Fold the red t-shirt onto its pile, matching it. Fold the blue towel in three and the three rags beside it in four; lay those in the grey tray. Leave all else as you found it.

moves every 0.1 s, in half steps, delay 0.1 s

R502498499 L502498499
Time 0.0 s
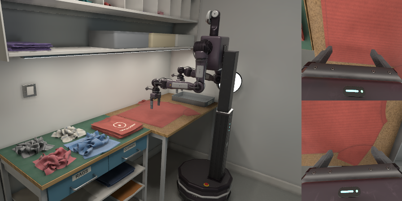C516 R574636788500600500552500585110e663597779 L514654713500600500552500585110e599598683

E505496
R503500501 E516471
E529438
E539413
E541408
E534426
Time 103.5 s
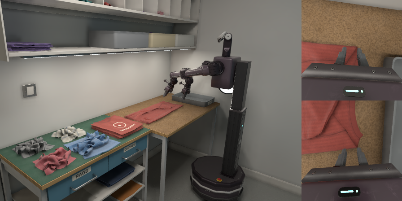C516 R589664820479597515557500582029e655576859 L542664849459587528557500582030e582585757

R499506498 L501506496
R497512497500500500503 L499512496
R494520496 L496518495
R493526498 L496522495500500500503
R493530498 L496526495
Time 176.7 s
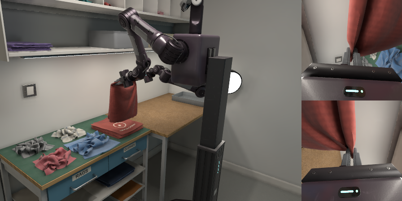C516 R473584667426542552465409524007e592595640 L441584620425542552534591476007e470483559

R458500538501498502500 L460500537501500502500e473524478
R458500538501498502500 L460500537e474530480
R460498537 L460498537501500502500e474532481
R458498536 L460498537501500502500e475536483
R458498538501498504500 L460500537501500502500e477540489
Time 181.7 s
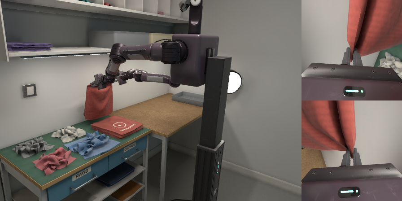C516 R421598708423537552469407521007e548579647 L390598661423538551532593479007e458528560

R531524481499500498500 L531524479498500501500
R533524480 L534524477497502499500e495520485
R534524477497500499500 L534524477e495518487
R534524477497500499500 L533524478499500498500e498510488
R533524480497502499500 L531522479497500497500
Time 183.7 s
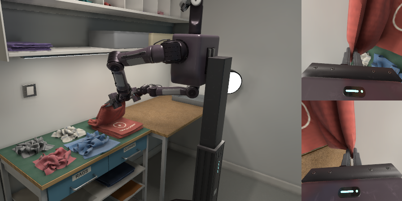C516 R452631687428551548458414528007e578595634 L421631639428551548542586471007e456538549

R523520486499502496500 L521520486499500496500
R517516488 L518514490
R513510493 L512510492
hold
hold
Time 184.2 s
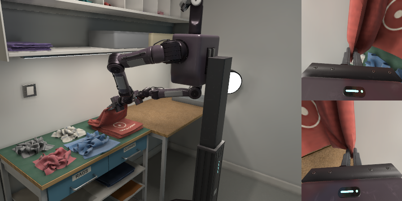C516 R457636684430552548456415529007e582596632 L425636637429553547544585471007e456541549

hold
L502498499
hold
L502498499
hold
L502498499
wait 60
R507504495497500499500 L505502496497500499500
R510510492 L511508494
R516514490 L516514490
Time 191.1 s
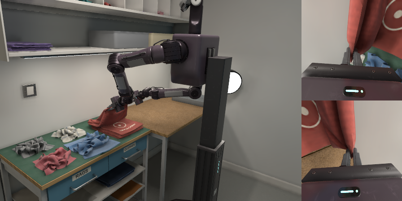C516 R457636684430553547456415530007e582596632 L425636637429553547544585470007e456541549

R519518489 L519518487
R523522486499500498500 L522524484499502498500
R524526483 L524526483
R524526485499500498500 L524526483497500499500e506524494
R524528485497500499500 L524526483
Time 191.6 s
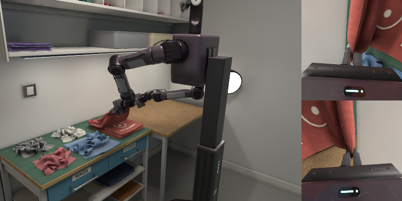C516 R462642680430554547455416530007e586597630 L430642633430554547545584470007e457544549

R524528483497500499500 L523526481499500498500
R524528483499500498500 L524526483499500498500
R526528484499500498500 L524528485499500498500
R524526485 L524528485499500498500
R523528486499500498500 L522528484497500499500e510528492
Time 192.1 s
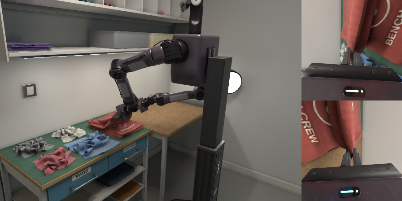C516 R468650676431556546454417531007e591597628 L436650629431556546546583469007e459549548

R523528486 L524528485e510530492
R523528486497500499500 L522528484499500498500
R524528485 L523528486
R523528488 L523528486e514530493
R521528486 L521526486
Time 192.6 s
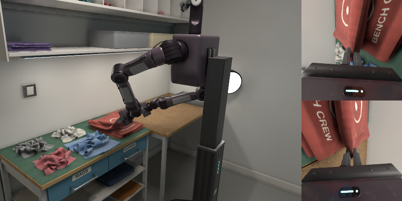C516 R474658672432557545453418532007e594597626 L442658625432557546548582468007e461555548

R519526487 L518526485
R516522490 L516522490
R512514492 L513516493e511520494
R509510495 L509510495e509520488
Le504508494
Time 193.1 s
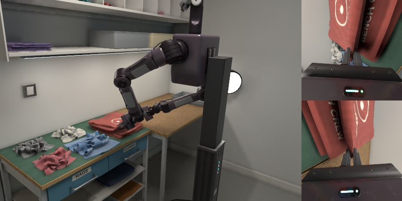C516 R478665670432557545453418532007e596597625 L446665623432557546548582468007e464562547

hold
hold
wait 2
L503498497
hold
hold
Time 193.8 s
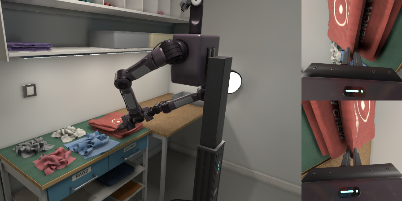C516 R479666669432557545453418532007e596597625 L447666622432557546548582468007e465563546

hold
hold
hold
L502498499
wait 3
R503500497 L504500499
R505502496503500501500 L505502496501500504500e506510498
R507504495504500505500 L507504495502500506500e511516500
R509506495505500507500 L508506493504500505500e513518502
R511506494505500507500 L508506493505500507500e515518505
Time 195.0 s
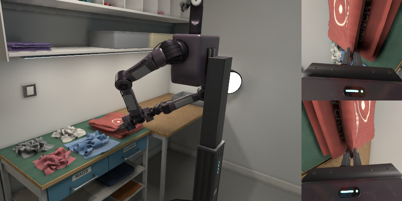C516 R479666669431555546454417531007e596597624 L447666622431555546546583469007e466564546

R510508492505500507500 L511508494505502509500e518520509
R509506495505502507500 L511506494505502509500e517520507
R507504495505502507500 L509504495505500507500e514518504
R505502496502500506500 L507502495e511514500
R505502496501500504500 L503502497501500502500e508510499
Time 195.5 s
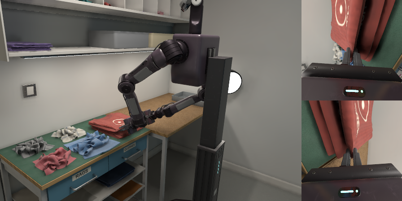C516 R481669668428548549460413527007e597597623 L449668620427548549540588473007e470569547

L501500497501500502500e506508500
hold
hold
hold
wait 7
R499492503500500500517 L500492500500500500517
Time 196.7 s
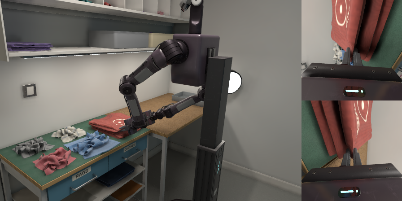C516 R482669667427547549461412526007e597597622 L450669620427547549539588474007e471570547

R497486503 L498488501e497500492
R499490503 L498490501e499502492
hold
R502498499
hold
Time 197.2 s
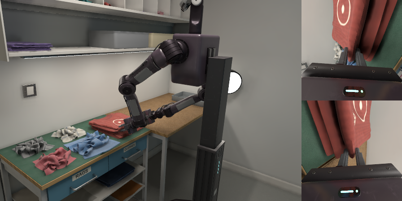C516 R481667668427547549461412526024e597597623 L449667620427547549539588474024e471570546

hold
L502498499
R507498495 L507498495
R512498492 L512498492e502506495
R519496487 L519496487e504512488
R526494484 L524494485e505514485
R529494481 L528494482e507512485
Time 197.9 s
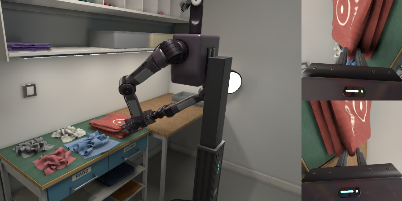C516 R483667666427547549461412526024e599597622 L451667619427547549539588474024e471571544

R531496481 L531494481e508512487
R529494481 L531492481e508514487
R529492481e526496484 L531492479e508514487
R531490481 L529490479e508512487
R529488481 L527490480500500500500e507510483
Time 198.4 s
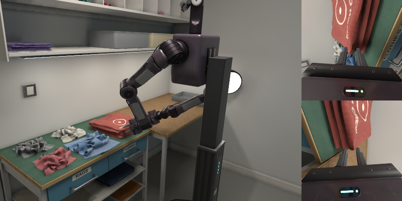C516 R491666661427547549461412526024e607596619 L459666614427547549539588474024e473574540

R528482488499500496500 L522484479497500497500e498502475
R526478495495500493500 L515476478495500493500e488494466
R525474498493500492500 L513474476495500493500e485492458
R525474498495500491500 L512474479495500493500e490492459
R523476498495500493500 L512476481495500493500e492492465
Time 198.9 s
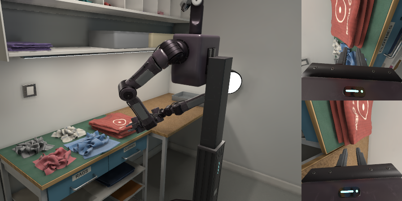C516 R498661658429552548457415529024e616593618 L464661608429552547543585471024e471574533

R520482497496500495500 L509480484496500495500e492492471
R514486497497500497500 L507486489499500496500e496498476
R508490499499500496500 L506490494499500496500e500500481
R504494501
hold
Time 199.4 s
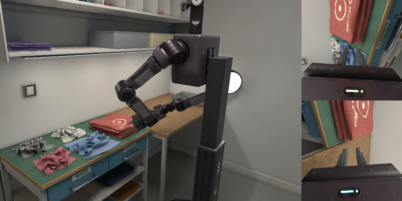C516 R503656658432557546453418532024e621591618 L466656604432557546548582468024e470573525

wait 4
R502500499
hold
R500500500
hold
hold
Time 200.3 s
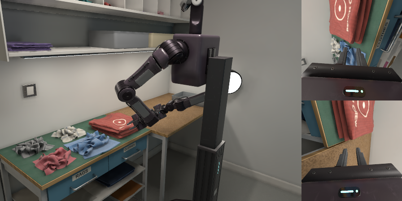C516 R503656658432557546452418532024e621591618 L466656604432558545548582468024e470573525

R502498495497500497500 L501498496497500497500
R503496490493500492500 L501496491495500491500
R502494489491500486500 L500494487491500486500
R501494485487500481503 L499494485487502481503
R500494483486502477500 L500494483486502477500
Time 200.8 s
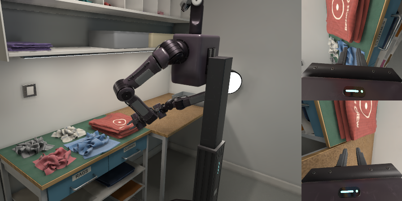C516 R503656657436563543448423535024e621591618 L466656603436564543553577464024e468571520

R500494483485502476500 L500494483485500476500
R502492480483500476500 L500492483483500476500
R504492482483500476505 L502492480483502476504
R504492482483502476500 L502492480483502476500
R503490480483502476500 L502490480483502474500
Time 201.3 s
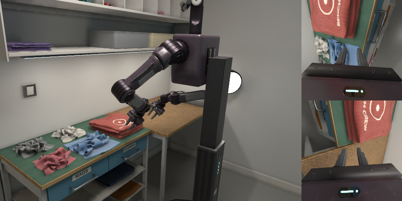C516 R503654652452582532433442546029e616593617 L466654598452582532567558454028e471568503

R503490480483500474500 L500490481483502474500e530526494
R502490480483500474500 L500490481483502476500e523528511
R502492480483502476500 L499492479483502476500e519530525
R504490482483502476503 L502492480483502474503
R505490483486500477500 L502490482484500478500
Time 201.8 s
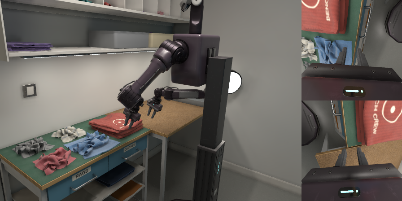C516 R503652646473595518423467555029e605596619 L465652593473594519577533446028e478575501

R505492485490500482500 L504490486485500482500
R504494488492500488500 L504492492489502487500
R504494492493500492500 L502494495493502492500e484494520
R503496497496500495500
L501498497499500498500
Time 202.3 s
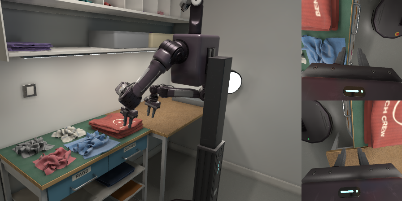C516 R503650643488599508419485557032e598597621 L465650589488599508581515443031e477577509

hold
hold
hold
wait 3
L503500501
hold
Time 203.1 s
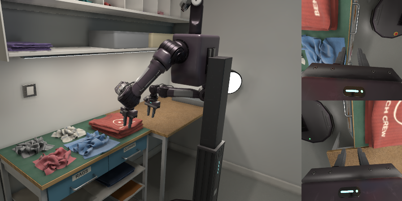C516 R503650643489599508419486557032e597597622 L465650589489599508581514443031e477577509

hold
L503498501
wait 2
B501505500
B503514500
B506524499
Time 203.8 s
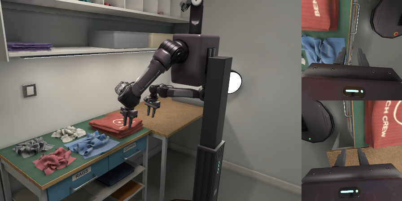C516 R503650643489599508419486557032e597597621 L465650589489599508581514443031e476577509

B508533498
B510541498
B512548498
B513552498
B513555498
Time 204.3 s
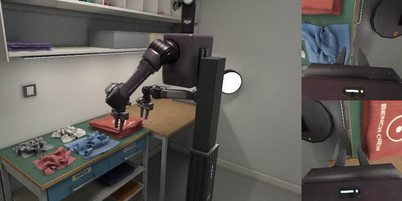C516 R488650630489599508420486558032e582597608 L450650577489599508580514442031e461577496

B513557498
B514557498
B513555498
B512552498
B511547498
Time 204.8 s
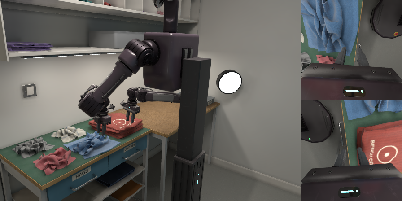C516 R465650609489599508420486558032e559597587 L426650556489599508580514442031e437577476

B510540498
B508532498
B506524499
B503515499
hold
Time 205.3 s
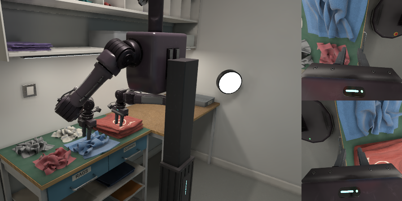C516 R449650596489599508420486559032e543597572 L410650543489599508580514441031e420577463

hold
hold
hold
hold
hold
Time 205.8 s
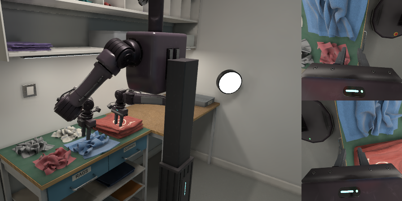C516 R449650595489599508421486559032e542597571 L410650543489599508579514441031e419577462

hold
hold
hold
R503500501 L504500500500500500497
R501508502499498498500 L504508499499504498500
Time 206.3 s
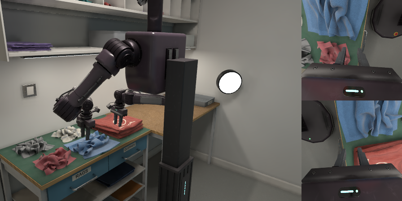C516 R448650595489599508420486559032e542597572 L409650542489599508580514441031e419577462

R501516502497496497500 L503518497497508497500
R499526503497496497500 L505530496497510497500
R497534503496494495500 L509538495496514495492
R498540507495494493500 L512546491493516494500
R498546507495492491500 L511550494493518494492
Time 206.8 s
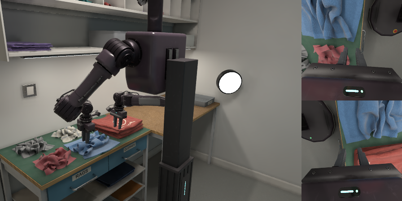C516 R448656596492600505418490557032e539598569 L410657541493600506575509434020e420578463

R496548508495492491500 L511554494493520494500
R496546508495492493500 L510552492493518494495
R500544504496494495500 L508552493496514495500
R501544502 L505552496497508497497
R502538499 L504546499
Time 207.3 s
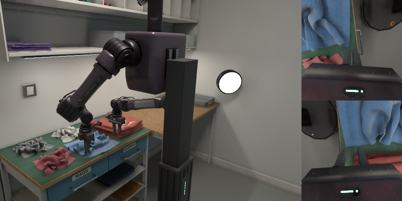C516 R447669598499600500414499551032e531598567 L412672539500600501563501423005e421580467

R502532499500500500500 L503536501
R503522501 L502526499
R503514501 L503518501
R502508499 L501508502
R502504499 L499500503
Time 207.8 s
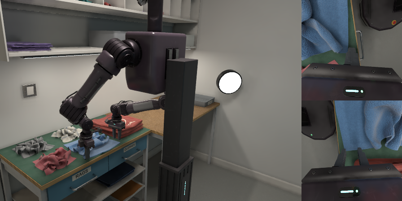C516 R446677598500600500414500551032e528597566 L412681539500600500562500422000e422581470

R502504499 L496498506
R502506499 L493498511
R503506501 L492498514
R501506502 L492500514
R502508499 L492500512
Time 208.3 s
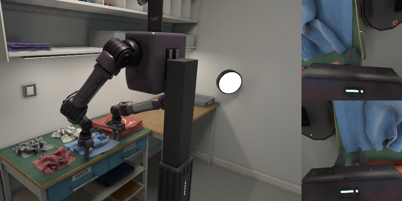C516 R447679598500600500414500551032e527597566 L410682541500600500563500422000e422581472

R502508499 L492498512500500500516
R502506499 L492498514
R502502499 L492498514500500500527
R504502499 L493498511
R504502499 L493498509501500502512
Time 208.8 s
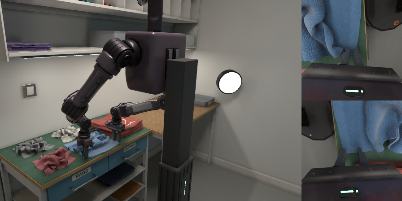C516 R446681598500600500414500551032e527597566 L408682545500600500562500422019e421581477

R502502499 L496498506
L500498504
L501498502
hold
hold
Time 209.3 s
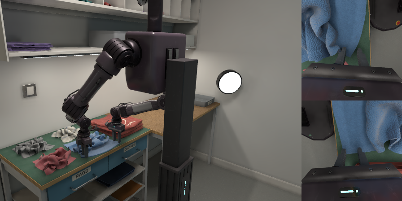C516 R446682598500600500414500551032e526597566 L406682547500600500562500422031e421581478

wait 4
R504500499 L501498497500504500500
R506500498 L499500498500508500500
R507500497 L499500498502512499500
R509500496503500501500 L499498498503516501500
R509500496 L497498497503520501500
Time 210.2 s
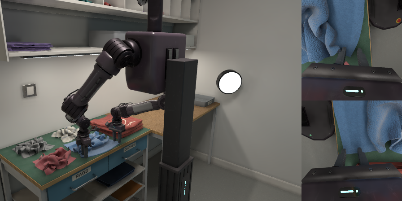C516 R447682597500600500414500551032e527597566 L406682546500600500558500419031e421581478

R509498496501500504500 L497498497503520501500
R511498496 L497500497501520502500
R511500494 L497500497501522502500
R507500495501500502500 L497498497503520501500
R509500496 L497498499503516501500
